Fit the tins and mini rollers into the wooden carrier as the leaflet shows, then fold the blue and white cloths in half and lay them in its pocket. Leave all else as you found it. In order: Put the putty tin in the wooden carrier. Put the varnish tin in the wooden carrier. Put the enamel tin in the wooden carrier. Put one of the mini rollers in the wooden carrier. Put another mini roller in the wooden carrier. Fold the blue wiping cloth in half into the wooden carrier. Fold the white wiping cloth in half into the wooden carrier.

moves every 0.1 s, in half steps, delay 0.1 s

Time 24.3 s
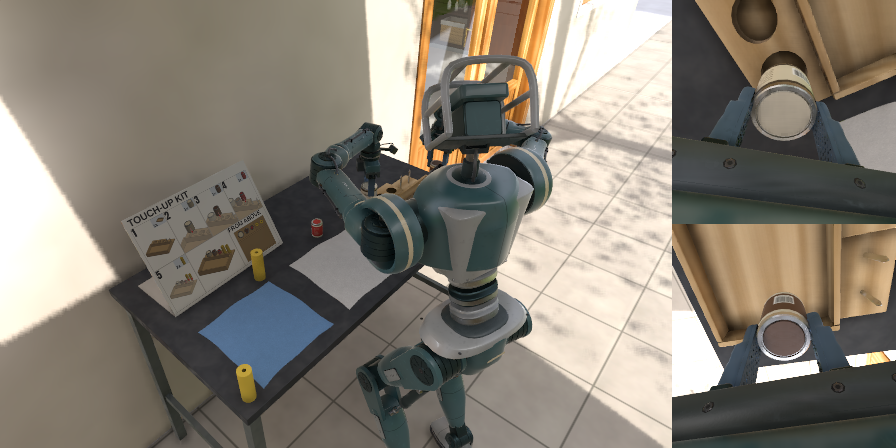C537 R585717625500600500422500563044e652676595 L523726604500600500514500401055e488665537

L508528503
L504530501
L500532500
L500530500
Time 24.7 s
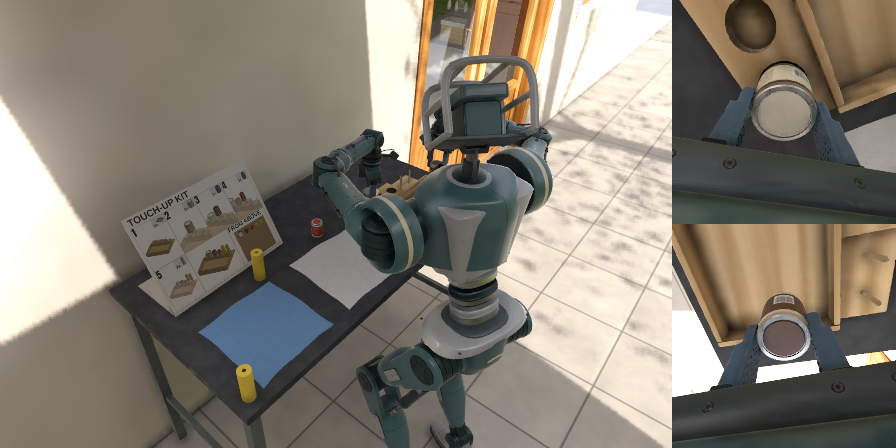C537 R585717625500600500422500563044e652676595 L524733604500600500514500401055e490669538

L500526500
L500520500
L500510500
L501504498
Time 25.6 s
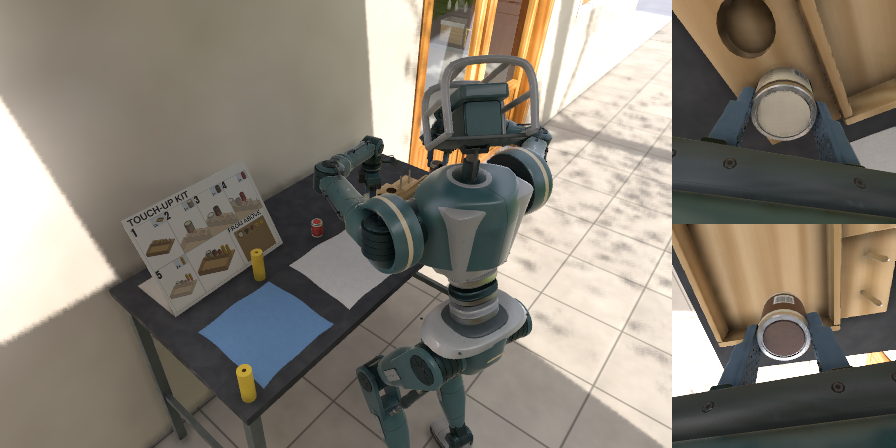C537 R585717625500600500422500563044e652676595 L524738604500600500514500401060e490672538

hold
L500492500
L500480500
L498460499
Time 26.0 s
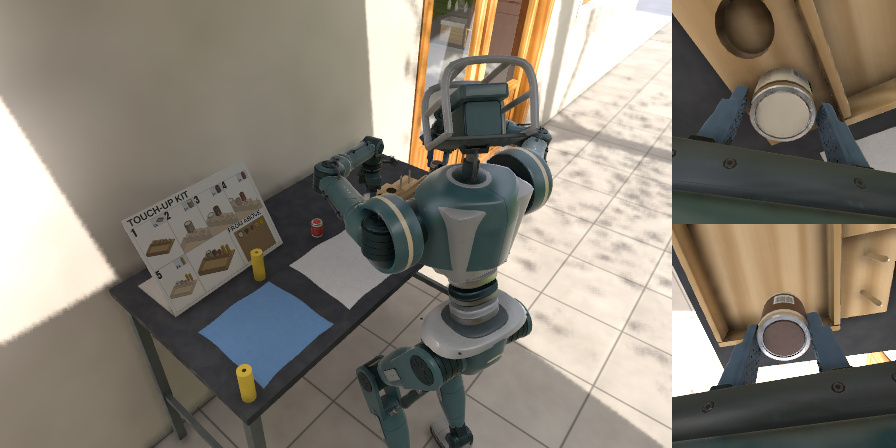C537 R585717625500600500422500563044e652676595 L524737604500600500514500401067e490672538

L498436499
R492498499 L486424493500500500490e480454489
R478500497 L463428479
R453500495 L438448466
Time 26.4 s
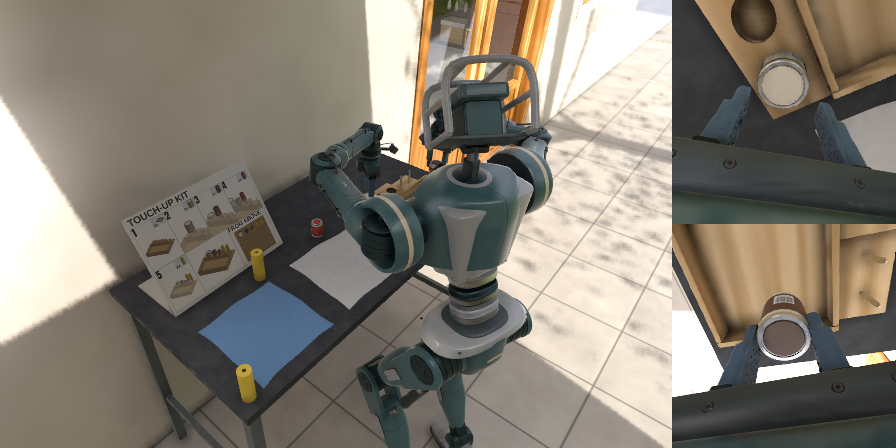C537 R584716625500600500422500563044e652676595 L522723603500600501514501401059e488665537

R425500489 L422476456
R405498486 L416494454
R397498486500502500500 L414500454e434492446
R393498484 L417500452
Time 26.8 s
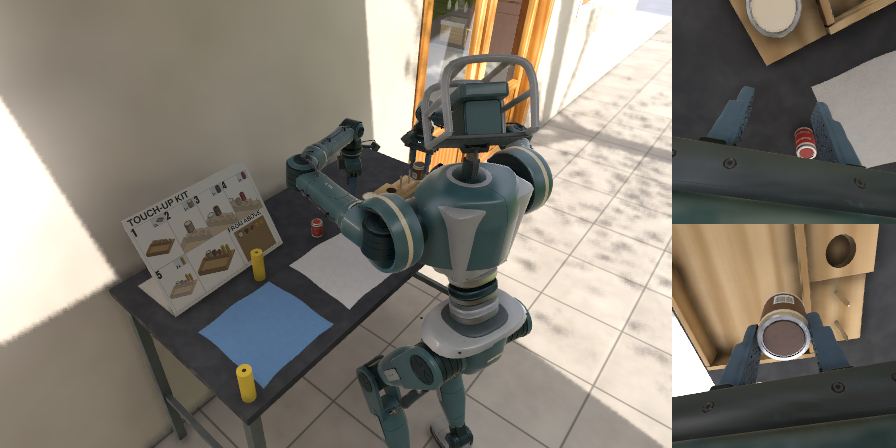C537 R566717622500600500422500563044e639677600 L505718593500600501514501401057e473662528

R393498484 L422498456
R401508487 L438500466
R415528488 L459502477
R439540492 L479500488
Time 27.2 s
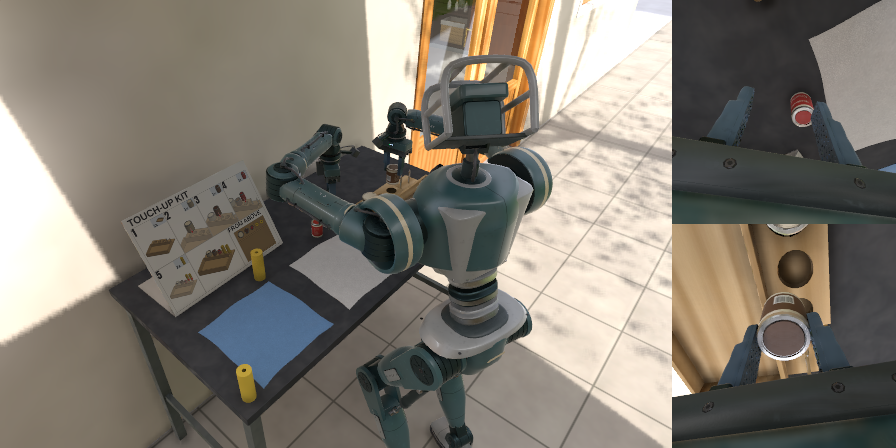C537 R543718619500600500423500564044e617677602 L489718585500600501514501401057e461661516

R472540497
R494528498500502500500
R502510501 L500500500
hold
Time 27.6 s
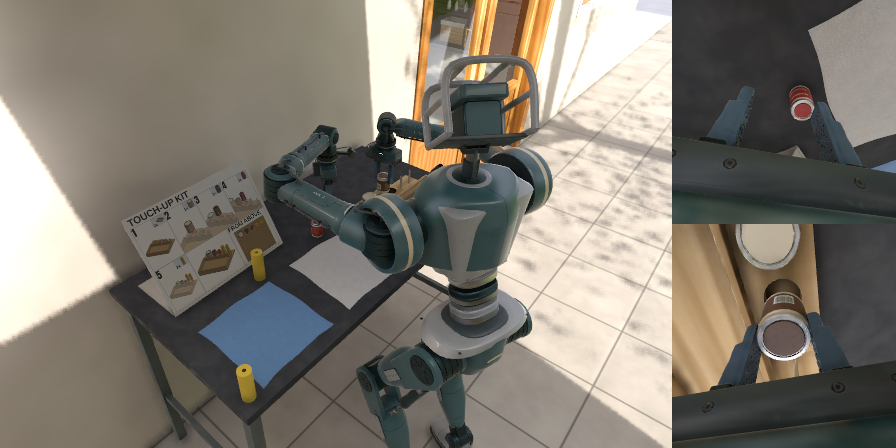C537 R538725619500600500423500564044e610680601 L488718584500600500514500401057e460661514

hold
hold
R497510497
R494522492
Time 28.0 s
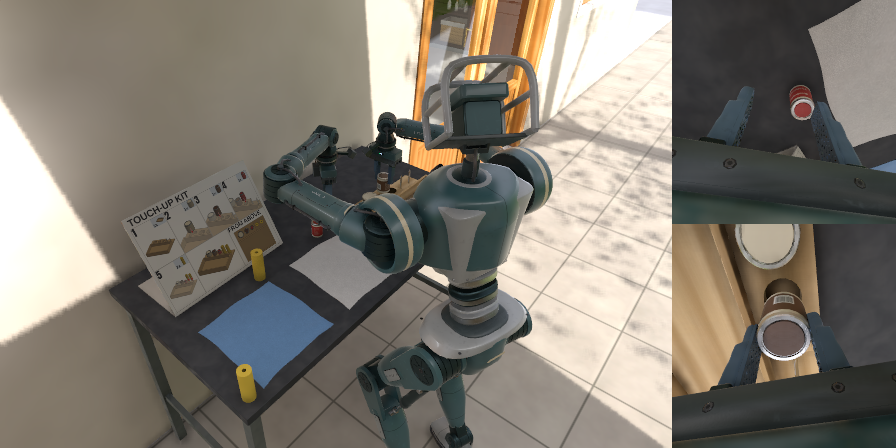C537 R538726619500600500423500564044e610680601 L487718584500600500514500401057e459661514

R494530492
R497532497
R500532500
R500530500
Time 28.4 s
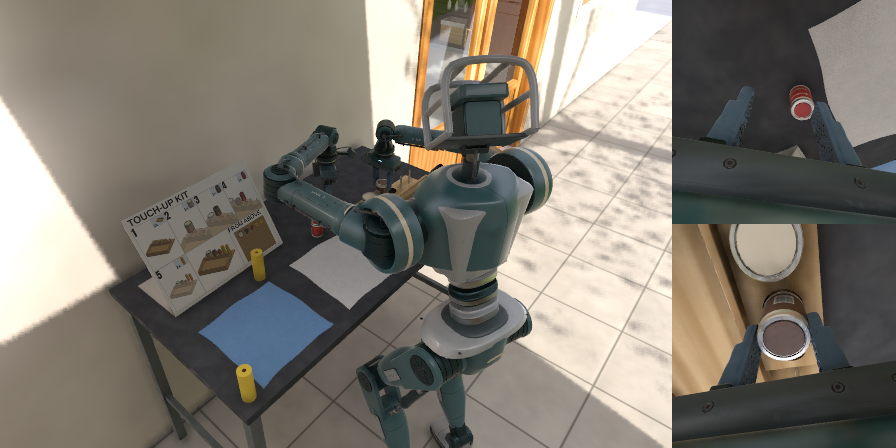C537 R537732618500600500423500564044e609683601 L487718584500600500514500401057e459661514

R500528500
R500522500
R500512500
hold
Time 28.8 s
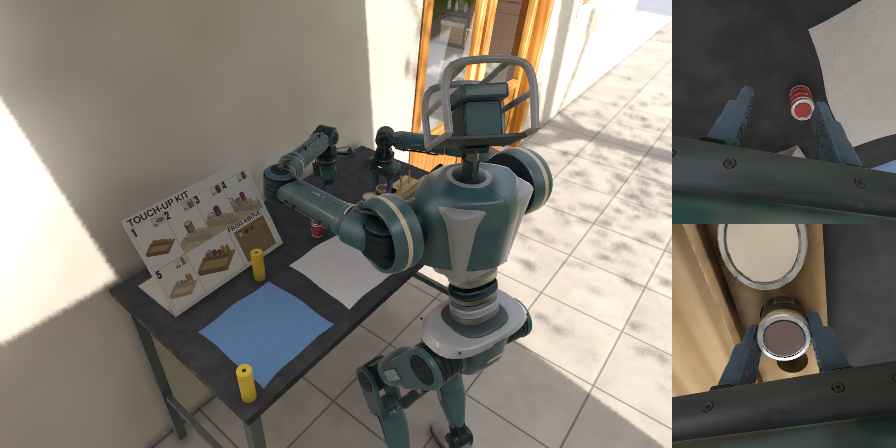C537 R537738618500600500423500564044e610686600 L488718584500600500514500401057e460661514

L500500500
hold
R500504500500500500513
hold
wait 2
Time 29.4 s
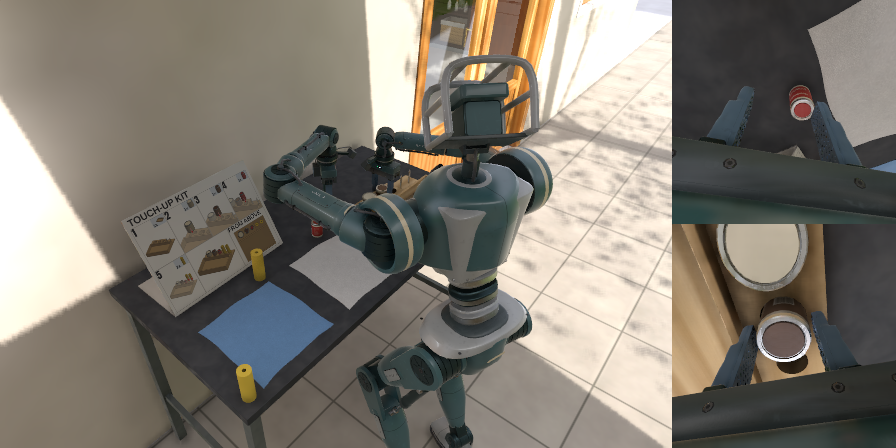C537 R537738617500600500423500564057e610686600 L488718584500600500514500401057e459661514

R500498500
R500486500
R500466500
R504438499
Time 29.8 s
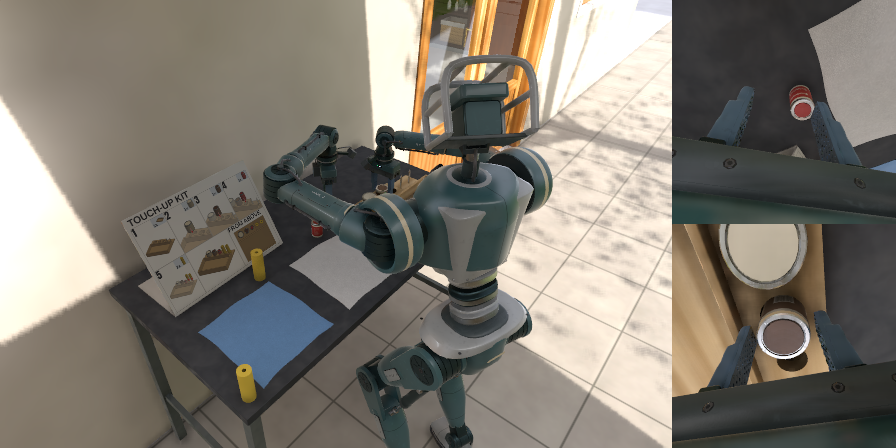C537 R537736618500600500423500564057e610685600 L488718584500600500514500401057e460661514

R513418500
R539428503500496500500
R563448502500494500500
R558472503
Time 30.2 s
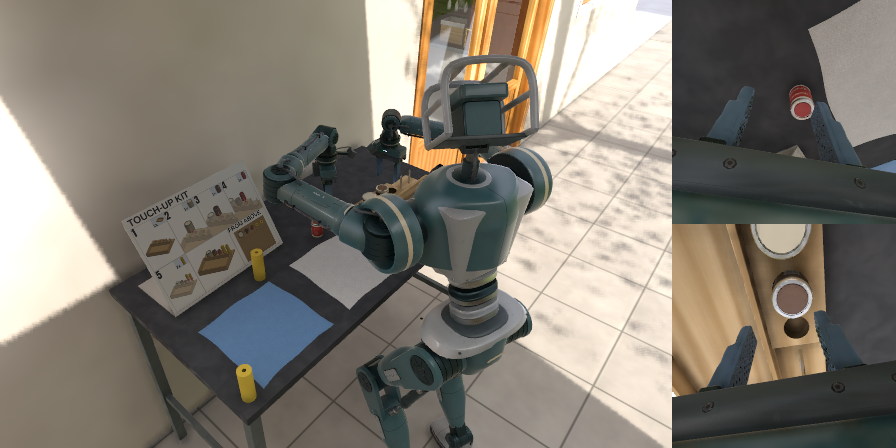C537 R543721618500600500422500563057e613679602 L487718584500600500514500401057e459661514

R540492501500498500500
R519500500
hold
hold
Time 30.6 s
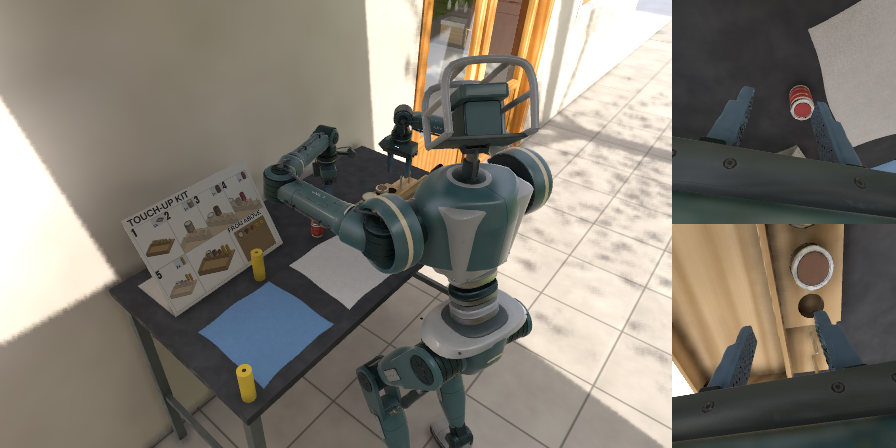C537 R550718618499600500421499562057e622678602 L488718584500600500514500401057e460661514

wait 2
B500500501
B500502507
B499505519
B499508532
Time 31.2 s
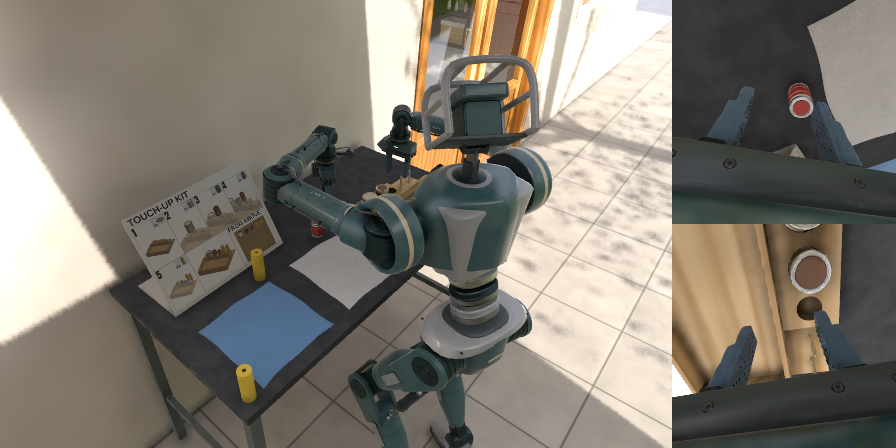C537 R548718617499600500420499560057e621678602 L486718582500600500515500401057e459661513

B499510544
B498512555
B497514564
B497516569
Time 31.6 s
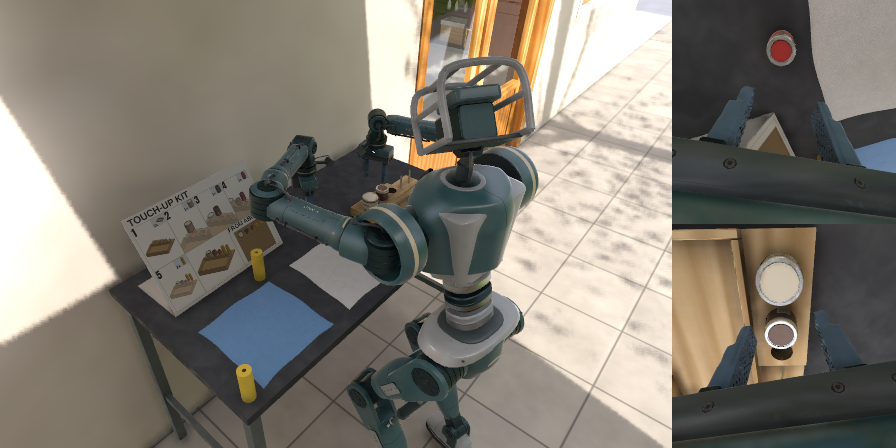C537 R525719609499600500412500548057e602678605 L469718565500600500530500405057e453661495

B498517572
B498516572
B497516571
R502500501500500500500 B497515568
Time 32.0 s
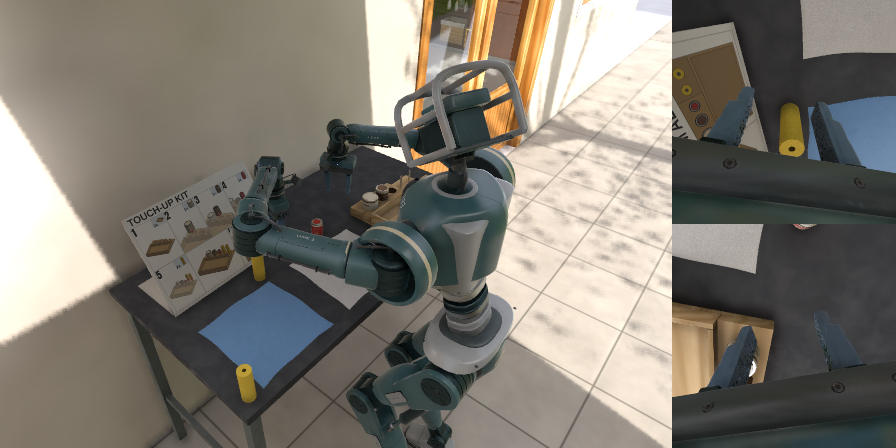C537 R493719589500600500404500527057e570678602 L448718534500600500550500414057e449661463

B497514561
B498512551
B499509541
B499506530
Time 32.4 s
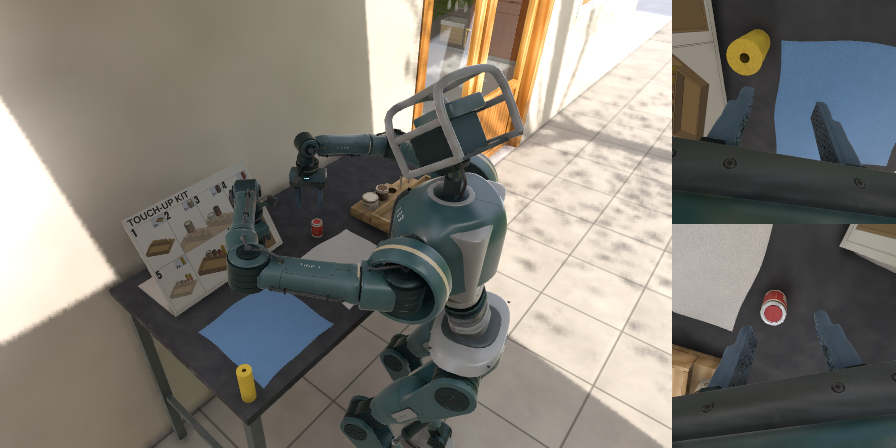C537 R472718568500600500400500510057e543678595 L437718506500600500565500424057e451661435

B500504516
hold
hold
hold
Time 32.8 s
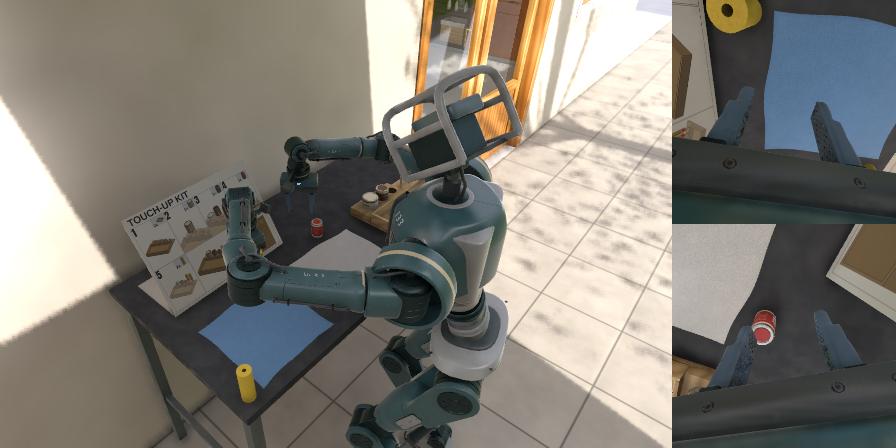C537 R467718563500600500400500506057e535678591 L435718499500600500568500427057e452661426

hold
hold
hold
hold
R508500507
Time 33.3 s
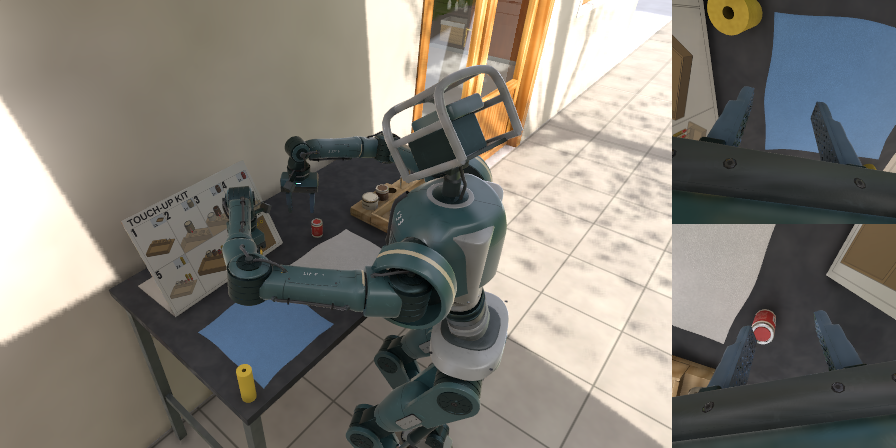C537 R467718563500600500400500506057e536678592 L435718500500600500568500427057e452661426

R519500517500498500500
R536506531
R546514543500498500500
R541534540500498500500
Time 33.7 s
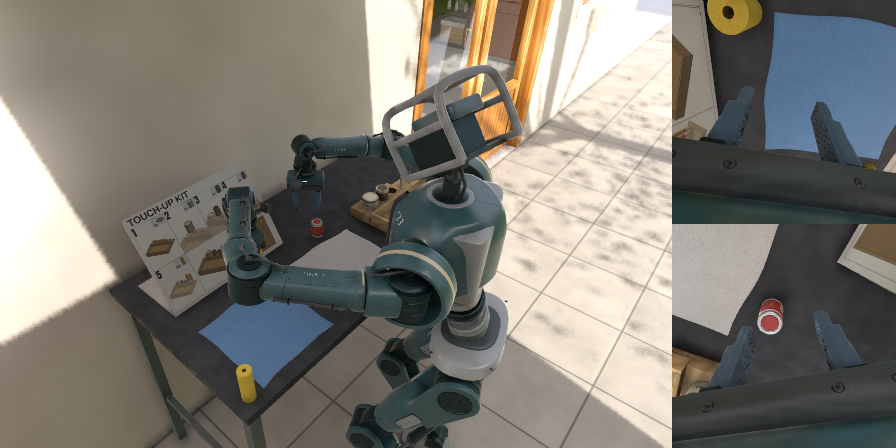C537 R473719568500600500400500505057e540678594 L435718500500600500568500427057e452661426

R529550527500498500500
R514546513
R505530504
R502514501
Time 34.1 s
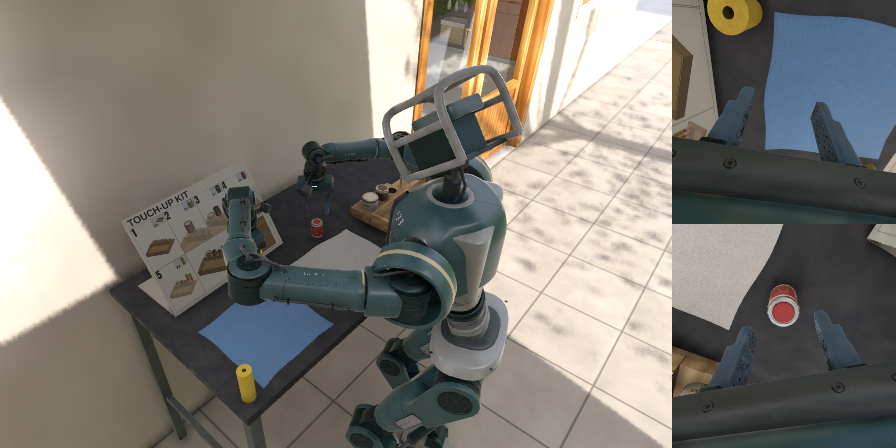C537 R479729574500600500400500503057e549681598 L435718500500600500568500427057e452661426

R500504500
hold
hold
R500512500
R500526500
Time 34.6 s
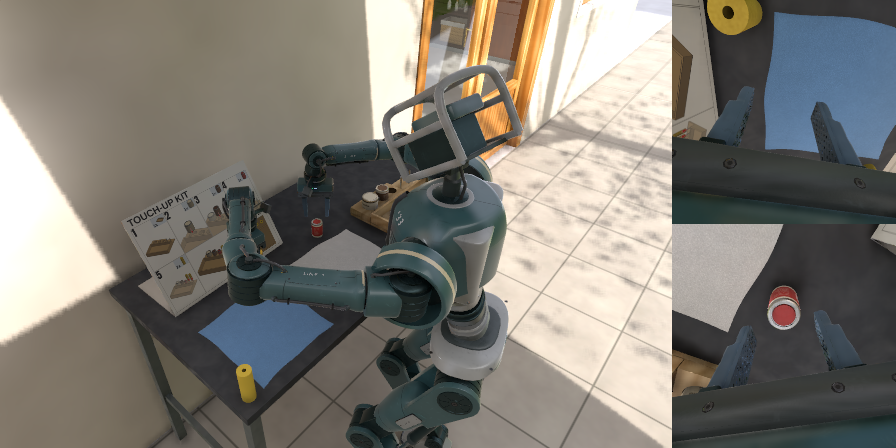C537 R479730574500600500400500503057e550682598 L435718500500600500568500427057e452661426

R500540500
R500548500
R497542501
R497530501
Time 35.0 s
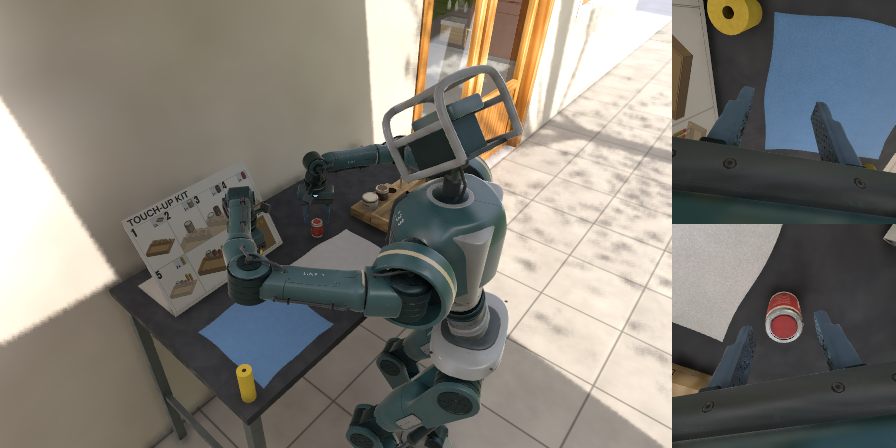C537 R479738574500600500400500503057e550685597 L435718500500600500568500427057e452661426

R500516500
hold
R500500500
R500498500500500500471
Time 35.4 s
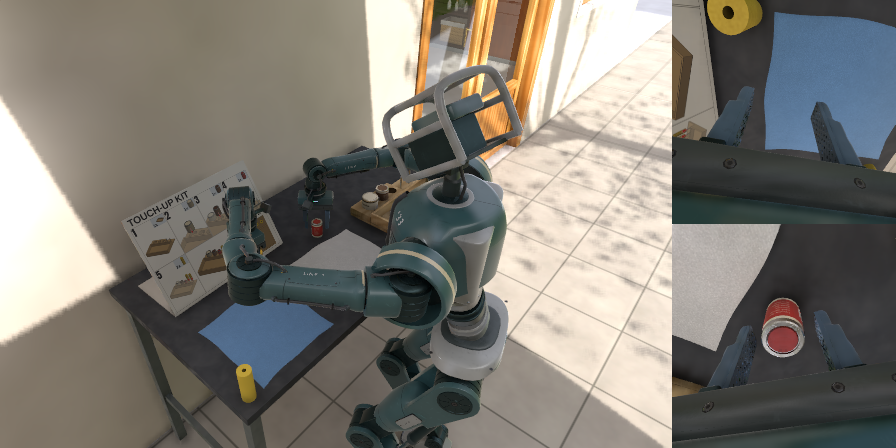C537 R479742574500600500400500503057e550687597 L435718500500600500568500427057e452661426

hold
hold
hold
hold
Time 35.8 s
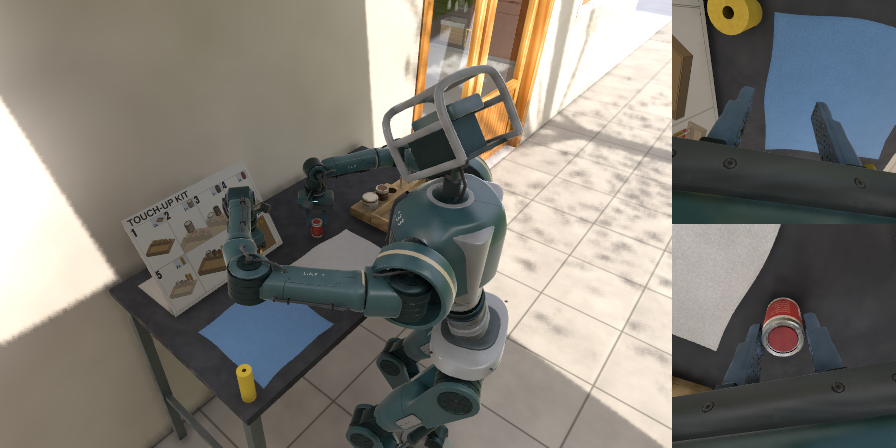C537 R479742574500600500400500503036e550687597 L435718500500600500568500427057e452661426

hold
hold
R500500500500500500490
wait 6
R498486499 L502500488
R500468500 L503500472
R505440504 L504500446
